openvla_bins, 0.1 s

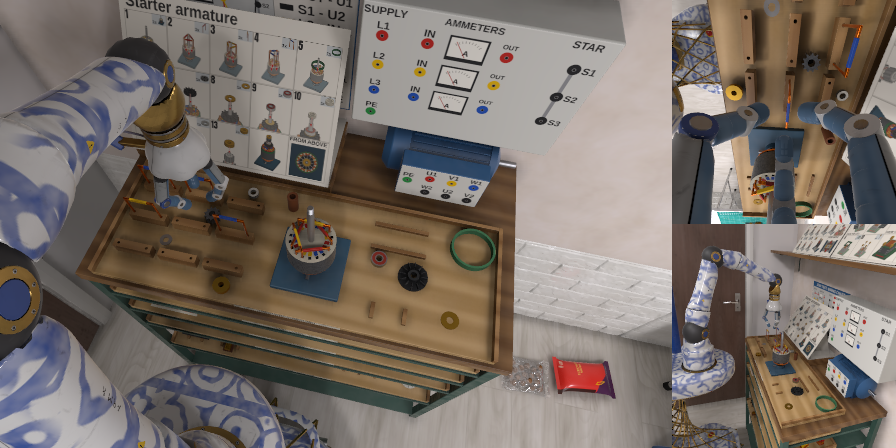R -229 -51 724, -2 49 87, 62 -68 39, 30, tips 0 -23 146, 20 11 147, -19 11 146. Base. Camera 797, 4 -48 -87

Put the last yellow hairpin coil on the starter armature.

109 124 133 128 119 114 54 128 128 128 128 128 128 128 128 128 128 128 128
